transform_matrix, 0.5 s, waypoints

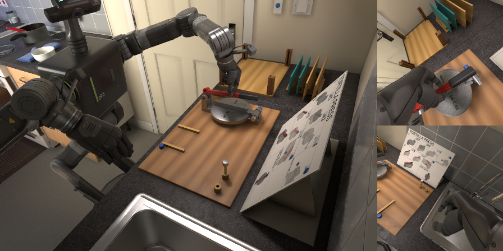R 412 -346 215, 0 26 -96, 100 0 0, 16, tips 15 25 124, 15 68 125, 6 44 74, -10 41 66, -21 39 60. L 568 134 114, 2 -33 -94, -14 -93 33, 4, tips 15 -34 124, 15 -61 125, 7 -45 62, -10 -43 55, -22 -42 51. Base. Camera 784 -688 657, -35 69 -63, 92 38 -9
right matrix: 0.003 1.000 -0.001 0.412 0.964 -0.003 0.264 -0.346 0.264 -0.002 -0.964 0.215; gripper: 0.016; thumb: 0.015 0.025 0.124; index: 0.015 0.068 0.125; middle: 0.006 0.044 0.074; ring: -0.010 0.041 0.066; little: -0.021 0.039 0.060
left matrix: 0.991 -0.135 0.018 0.568 -0.121 -0.934 -0.335 0.134 0.062 0.330 -0.942 0.114; gripper: 0.004; thumb: 0.015 -0.034 0.124; index: 0.015 -0.061 0.125; middle: 0.007 -0.045 0.062; ring: -0.010 -0.043 0.055; little: -0.022 -0.042 0.051
base: 0.000 0.000 0.000

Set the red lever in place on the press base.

right matrix: 0.003 1.000 0.000 0.412 0.965 -0.003 0.264 -0.346 0.264 -0.001 -0.965 0.215; thumb: 0.015 0.024 0.124; middle: 0.006 0.044 0.075
left matrix: 0.990 -0.138 0.027 0.569 -0.125 -0.956 -0.266 0.137 0.063 0.260 -0.963 0.108; gripper: 0.000; thumb: 0.018 -0.060 0.113; index: 0.021 -0.036 0.114; middle: 0.007 -0.045 0.063; ring: -0.010 -0.043 0.056; little: -0.021 -0.041 0.051
base: 0.000 0.001 0.000
